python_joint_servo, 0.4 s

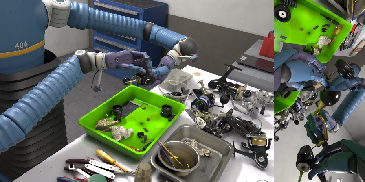R joints 75 25 -76 128 -20 -68 -12, 689 100 256, 98 -15 13, 14 98 11, 11, tips 15 29 144, 23 57 143, 6 53 142, -11 50 138. L joints 75 56 -61 104 137 -76 113, 647 149 210, -33 -93 18, 10 15 98, 7, tips 13 -31 144, 25 -53 142, 7 -53 142, -10 -36 57. Torso joints 226. Camera 1088 -529 608, -48 72 -51, 80 59 8
right.servo_j([1.315, 0.433, -1.328, 2.229, -0.348, -1.184, -0.211])
right.gripper.move(0.011)
right.move_thumb(0.015, 0.029, 0.144)
right.move_index(0.023, 0.057, 0.143)
right.move_middle(0.006, 0.053, 0.142)
right.move_ring(-0.011, 0.050, 0.138)
left.servo_j([1.301, 0.975, -1.063, 1.811, 2.392, -1.327, 1.966])
left.gripper.move(0.007)
left.move_thumb(0.013, -0.031, 0.144)
left.move_index(0.025, -0.053, 0.142)
left.move_middle(0.007, -0.053, 0.142)
left.move_ring(-0.010, -0.036, 0.057)
torso.move(0.226)

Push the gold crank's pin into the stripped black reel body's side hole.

right.gripper.move(0.000)
right.move_thumb(0.016, 0.054, 0.141)
right.move_index(0.021, 0.041, 0.137)
right.move_middle(0.005, 0.046, 0.138)
right.move_ring(-0.010, 0.046, 0.136)
left.servo_j([1.326, 0.939, -1.070, 1.776, 2.407, -1.392, 1.975])
left.gripper.move(0.000)
left.move_thumb(0.018, -0.057, 0.140)
left.move_index(0.022, -0.041, 0.137)
left.move_middle(0.006, -0.041, 0.136)
left.move_ring(-0.010, -0.036, 0.058)
